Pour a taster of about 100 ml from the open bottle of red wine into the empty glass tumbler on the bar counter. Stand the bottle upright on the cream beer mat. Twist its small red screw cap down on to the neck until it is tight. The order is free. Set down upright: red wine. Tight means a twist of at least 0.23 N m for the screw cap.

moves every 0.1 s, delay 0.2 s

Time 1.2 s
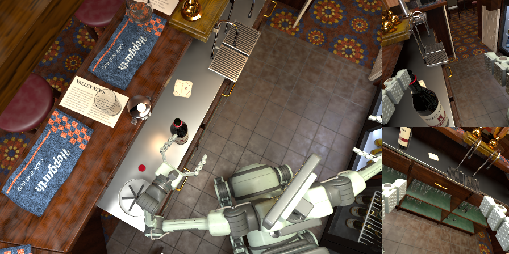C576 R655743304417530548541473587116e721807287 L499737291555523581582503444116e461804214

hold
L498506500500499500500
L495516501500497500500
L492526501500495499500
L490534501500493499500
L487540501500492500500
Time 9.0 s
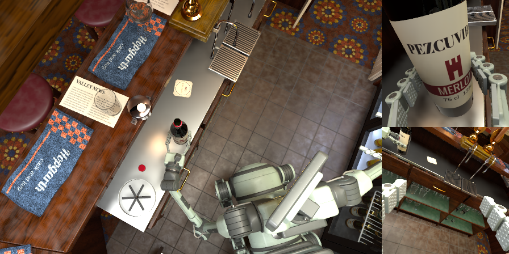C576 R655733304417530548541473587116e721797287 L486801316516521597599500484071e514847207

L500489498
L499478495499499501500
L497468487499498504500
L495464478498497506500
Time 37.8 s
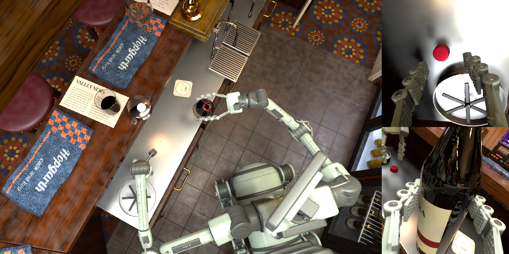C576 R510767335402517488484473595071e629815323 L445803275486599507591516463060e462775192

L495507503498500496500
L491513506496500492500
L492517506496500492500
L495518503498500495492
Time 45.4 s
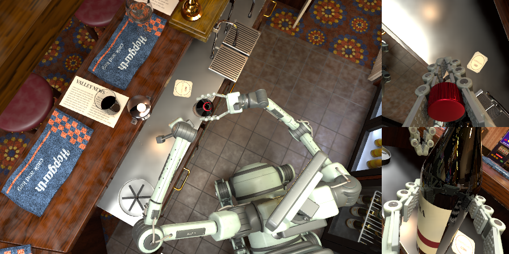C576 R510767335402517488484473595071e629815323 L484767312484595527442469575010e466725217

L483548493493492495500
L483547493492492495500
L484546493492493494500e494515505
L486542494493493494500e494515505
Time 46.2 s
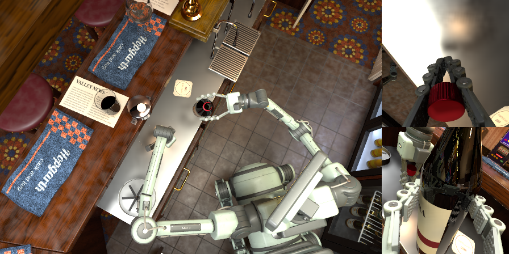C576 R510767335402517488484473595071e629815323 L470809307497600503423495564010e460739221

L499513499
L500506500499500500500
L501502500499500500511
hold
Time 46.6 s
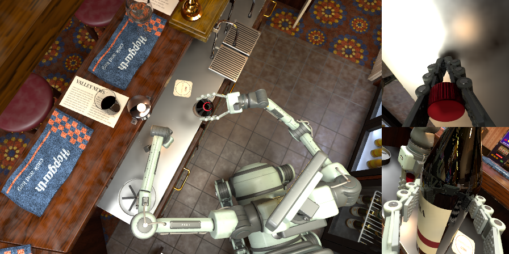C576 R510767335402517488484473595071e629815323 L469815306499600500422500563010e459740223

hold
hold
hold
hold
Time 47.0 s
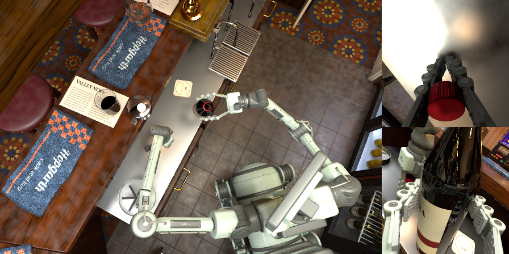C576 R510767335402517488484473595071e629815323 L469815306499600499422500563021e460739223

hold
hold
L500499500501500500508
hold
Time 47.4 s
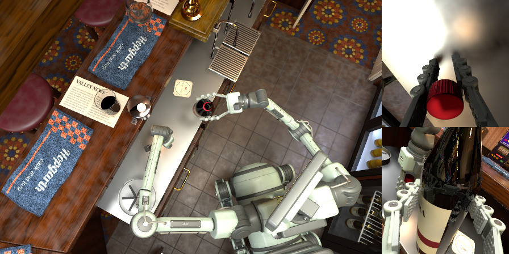C576 R510767335402517488484473595071e629815323 L469815306499600499422500563024e460739223

hold
hold
hold
hold
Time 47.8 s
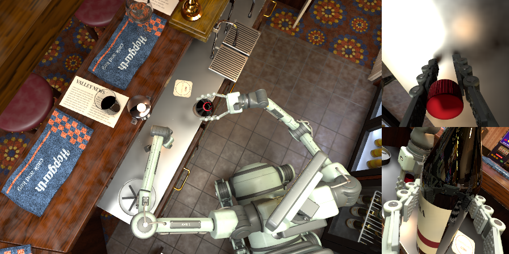C576 R510767335402517488484473595071e629815323 L469815307500600500422500563032e459740223

hold
hold
L500500499500500500503
hold
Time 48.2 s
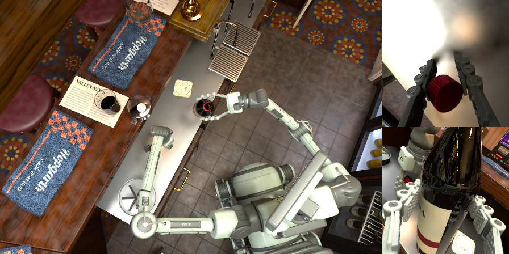C576 R510767335402517488484473595071e629815323 L469815307500600500422500563032e459740223

hold
hold
hold
hold
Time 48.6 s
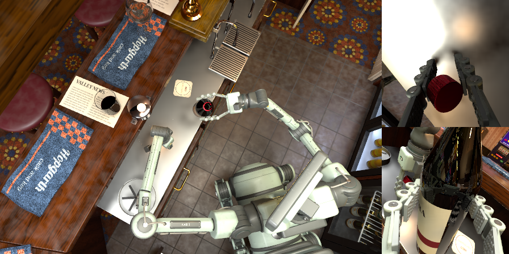C576 R510767335402517488484473595071e629815323 L469815306500600500422500563035e459740223

hold
L500499501498500498500
L500498501497500497500
L499498500496500495500
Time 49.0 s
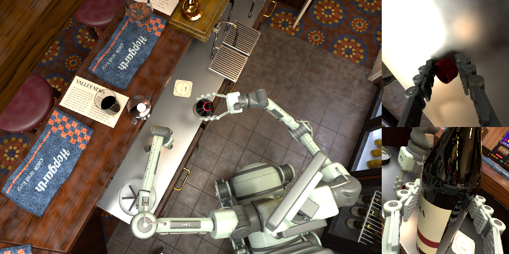C576 R510767335402517488484473595071e629815323 L469815307501600499422501563035e460739224

L499498500496500494500
L499498500496500495500
L500498501497500496503
hold
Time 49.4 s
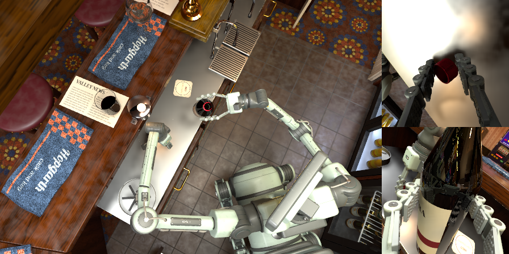C576 R510767335402517488484473595071e629815323 L468814307509599493423511562035e460738227

hold
hold
hold
hold
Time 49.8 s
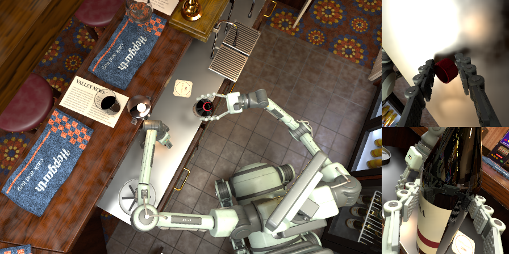C576 R510767335402517488484473595071e629815323 L468814307511599491423514562038e460738229

hold
L500500499501500502500
L500501499503500505500
L500501499506500507500
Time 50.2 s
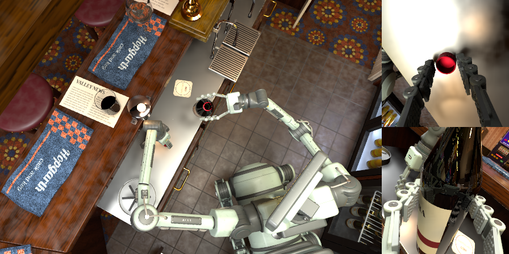C576 R510767335402517488484473595071e629815323 L468814307510599492423513562038e460738229

L500501500507500508500
L501500500507500508500
L501500500506500508500
L501501499505500507500
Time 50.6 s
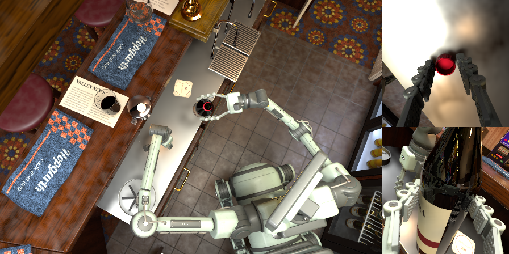C576 R510767335402517488484473595071e629815323 L468815307499600501422499563038e460739224

L500501499504500505500
L500500499503500504500
L500500500502500503500e498507496
Le499504499
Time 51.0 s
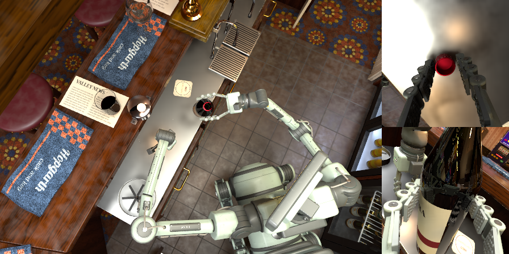C576 R510767335402517488484473595071e629815323 L468815307490599508423487562038e459741219

L500500500500500500503
hold
hold
hold
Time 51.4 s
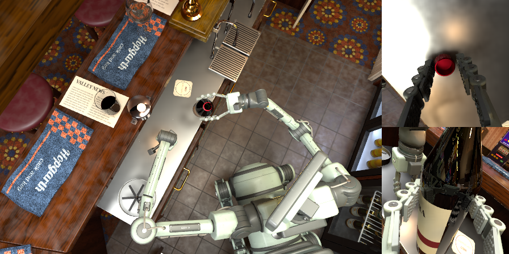C576 R510767335402517488484473595071e629815323 L469815307488599509423485562038e459742219

hold
hold
hold
L500498499504498498507
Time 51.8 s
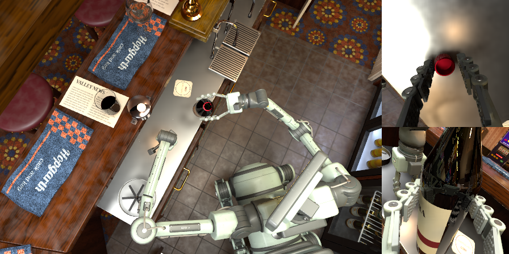C576 R510767335402517488484473595071e629815323 L469815307488599509423485562041e459742219

L500496499508496495500
L500495498511495493500
L500497499513494492500
L500498499514493492500
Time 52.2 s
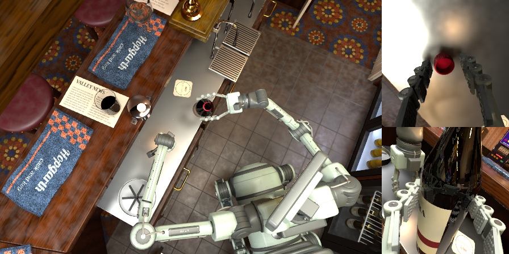C576 R510767335402517488484473595071e629815323 L468814306494598519419484557048e458752211

L500499499514493492500
L500499499514493491500
L500500499513493491500
L500501499514493491500e518550483
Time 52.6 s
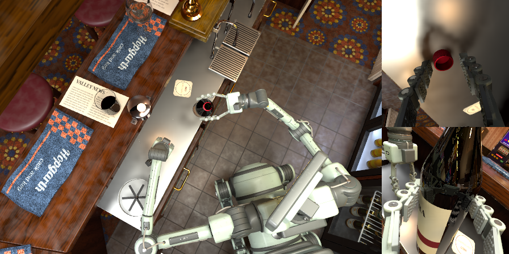C576 R510767335402517488484473595071e629815323 L468813306502593538412484545048e459772202

L500501498514494491500
L500501498514493492500
L500502499514493492500
L500502499513494491500
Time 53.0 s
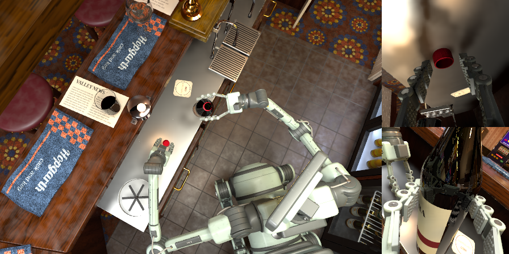C576 R510767335402517488484473595071e629815323 L468813306510581557406488533048e466796194

L500502499512494492500
L500502499511494493500
L500501499510495494500
L500501499508496496500
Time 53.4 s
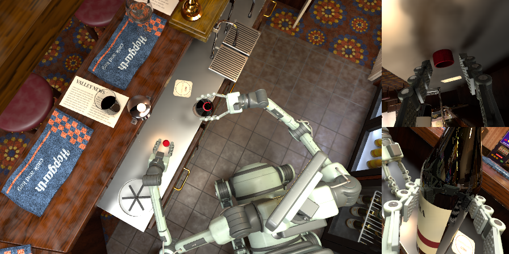C576 R510767335402517488484473595071e629815323 L468814305513567573402495521048e478813189

L500501499505497497500
L500500499503499498500
L500500499501500499500
hold
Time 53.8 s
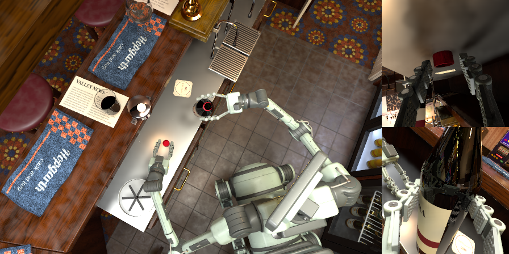C576 R510767335402517488484473595071e629815323 L468815305512558581401499516048e486821187

hold
L501500501500500500479
L502501503
hold
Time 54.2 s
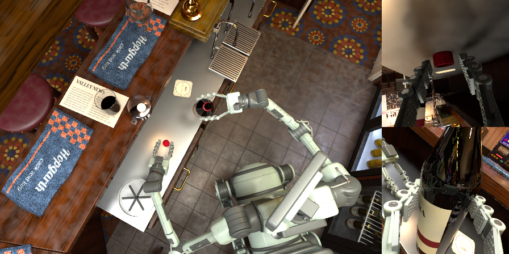C576 R510767335402517488484473595071e629815323 L468815305513558581401500516048e487822186

hold
hold
hold
hold
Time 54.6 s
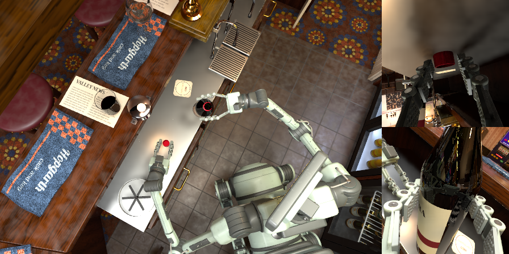C576 R510767335402517488484473595071e629815323 L468815306513558581401500516032e487822187

hold
L500500500500500500494
hold
hold
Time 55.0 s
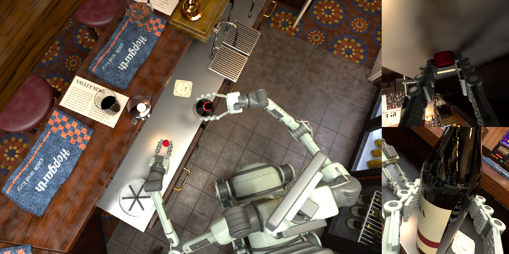C576 R510767335402517488484473595071e629815323 L468815306513558581401500516031e487822187

R499499498498500500500 L500493499
R499500496496499500500 L501485500500501501500
R499501494494499501500 L502478500502505506500
R499501493493500501500e495508492 L504472501505509513500
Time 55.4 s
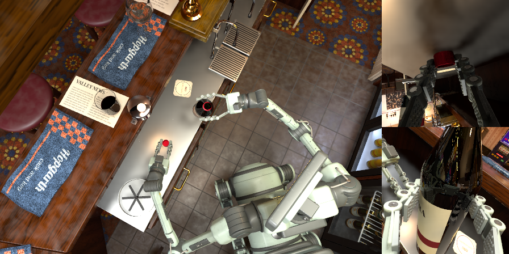C576 R510767334402517488484475596071e629815323 L468813305513558581401500516031e486822187

R498501491491499501500 L507466502508514520500
R498500489489499501500 L509462502510518526500
R498500488488499501500 L510460503511519529500
R498499488488498501500 L511458503511519529500
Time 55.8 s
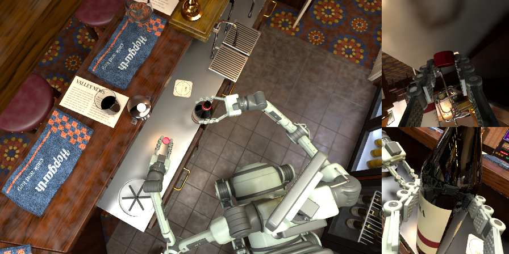C576 R509768331402514484482488598071e627818320 L471800306514553583408475531031e482818189

R498498487487498502500 L513459504511518530500
R498498487486499502500 L514460505511517530500
R498496486485499501500 L515461506512516530500
R498495487485498501500 L515461507512516531500
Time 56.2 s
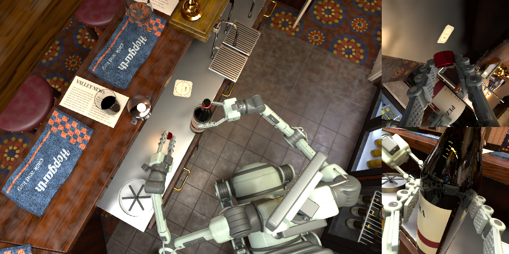C576 R508769325402508480480508598071e625822316 L476782308515546588442432545031e477814193

R498493487485498502500 L515461507512515531500
R498493488486499502500 L515462508512514531500
R498492488486499501500 L516463509512514532500
R498492489486498501500 L517463509512513532500
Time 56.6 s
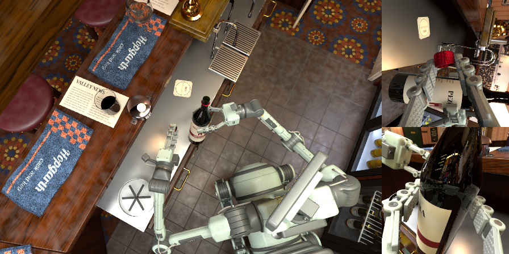C576 R507767320403501476477530593071e622825311 L482764311517537591491408539031e470806198

R499491490488498501500 L517463510513512532500e487471505
R499490492489499501500 L517464512513511532500
R499491493489499501500e492505490 L517465513513510532500
R500492494491499501500 L518465513513509533500
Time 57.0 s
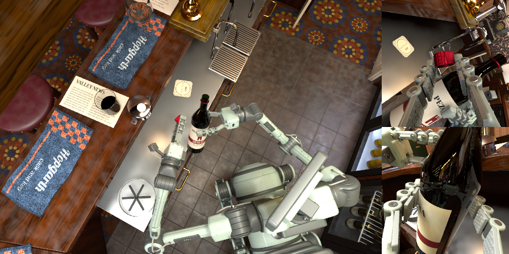C576 R506764315403495474475547585071e620828308 L490748316518529594544412518031e463794202

R500493495493500501500 L519466515513509533500
R500494496494500501500 L520466517513508533500
L520468519513507533500
L521471520513506532500
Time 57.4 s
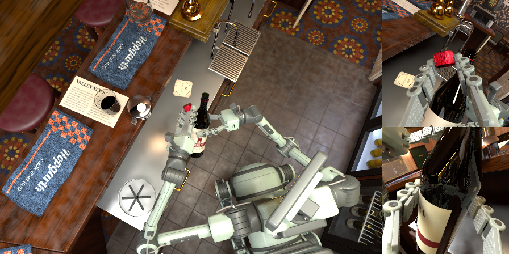C576 R506761313404490475474557578071e617829305 L498733322520520596582444495031e459777203

R500499500499500500500 L521478522512505528500
L520486522509503522500
L517497521506502514500
R501498500 L513507517504501508500e502482509
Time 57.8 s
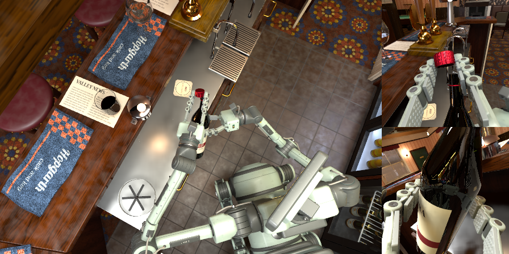C576 R505760313404490475474558577071e616830304 L507722332521511597597488481031e459753204

L508514510502501503500
L503517503
L501514499500500500500
L500509497
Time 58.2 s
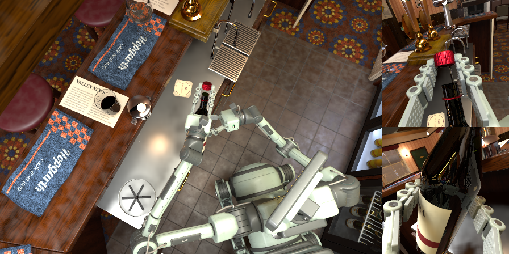C576 R506760313404490475474558577071e616829304 L512725338521509597598500479031e460743207

L500505498
hold
hold
hold
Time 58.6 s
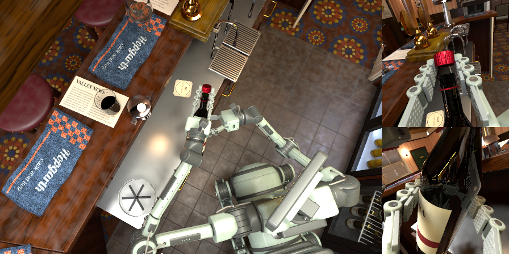C576 R506760313404490475474558577071e616829304 L512729337521509597598500479031e459747206

L499503497
L499505494
L499504495
L500502498
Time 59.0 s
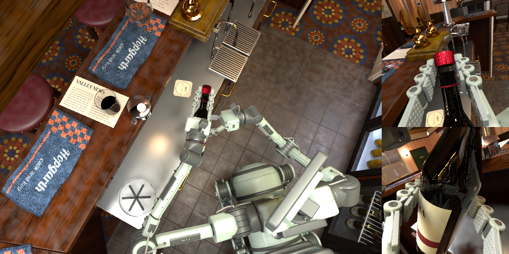C576 R506760313404490475474558577071e616829304 L512730336521509597598500479031e459748206

hold
hold
L500500499
hold
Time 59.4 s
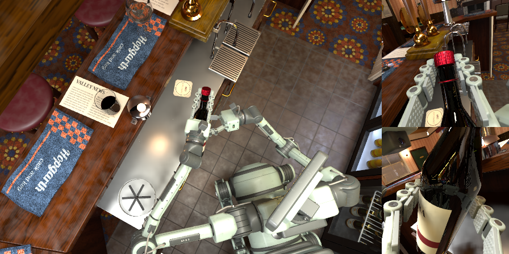C576 R506760313404490475474558577071e616829304 L512730336521509597598500479031e459751206

L500501499
L500502498
L500503497
L500503497
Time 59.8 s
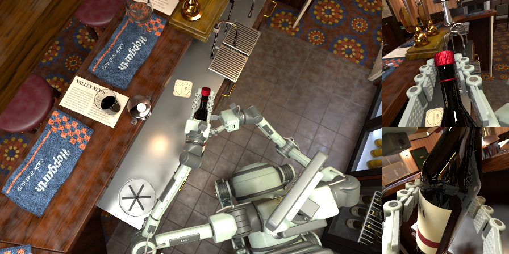C576 R506760313404490475474558577071e616829304 L512731335521509597598500479031e459751205

L500504497
L499504496
L499504496
L500504496
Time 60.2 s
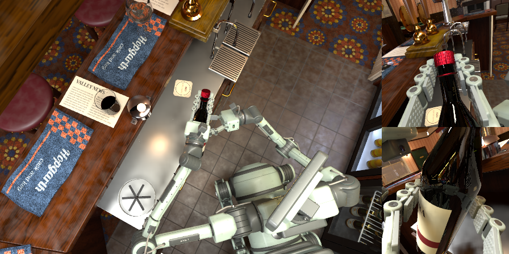C576 R506760313404490475474558577071e616829304 L512733334521509597598500479031e458754205

hold
hold
hold
L501501499500500500539
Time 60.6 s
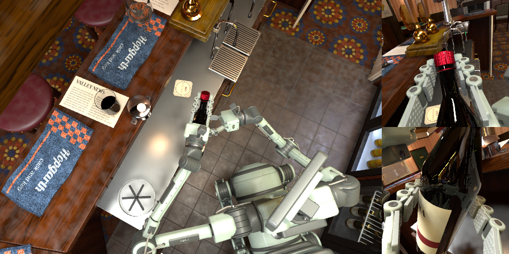C576 R506761313404490475474558577071e617830304 L511734333521509597598500479031e458758204

R500498500
hold
hold
hold
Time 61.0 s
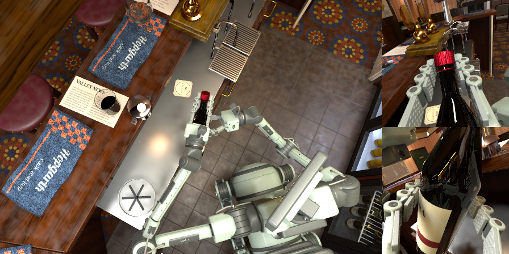C576 R506760313404489475474558577071e617830304 L511734333521509597598500479035e458758204

L500499500
hold
hold
hold
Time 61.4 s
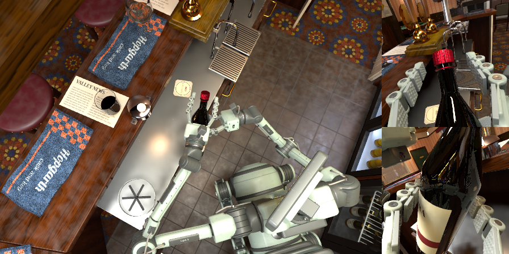C576 R505760313404490475474558577071e616829304 L511734333521509597598500479070e458758204

hold
R500499500 L500500499499500500500
R501501501501500500500 L500500498497500501500
R501503503504500500500 L500499496494500501500
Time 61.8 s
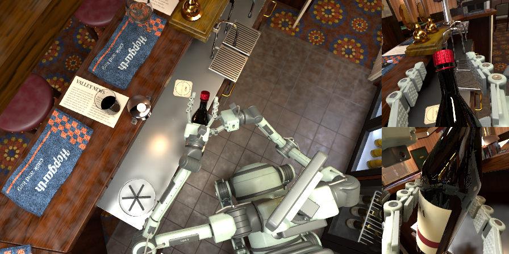C576 R505760313404490475474558577071e616829304 L511734333521509597598500479070e458758204

R501504504506500500500 L500498494492500499500
R501505504507501500500 L501498492489500496500
R501506505508501500500 L501497491486498493500
R501507507509501499500 L501495491484496490500
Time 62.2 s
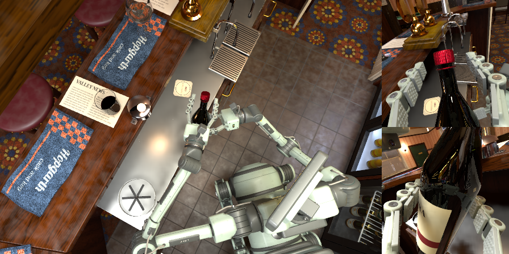C576 R506763315404493475474551582071e618829306 L511734330521521595598495479070e458754204

R501507508510501499500 L501495492483494487500
R502507509511501499500 L502495491482492485500
R502507510512501499500 L502494491480490483500
R502506511513502500500 L502493493479487483500
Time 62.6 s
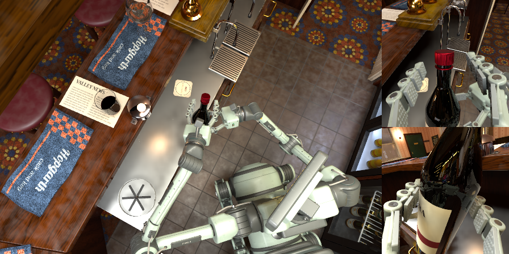C576 R506766317403498475476539589071e620828308 L511732327520539590596476490070e460745204

R502505511513502500500 L503494495479484483500e518457508
R503504512513501499500 L503494496479481482500e520458510
R503504512513501499500 L503495497479478483500e523457511
R503502512513502499500 L503496498480476484500
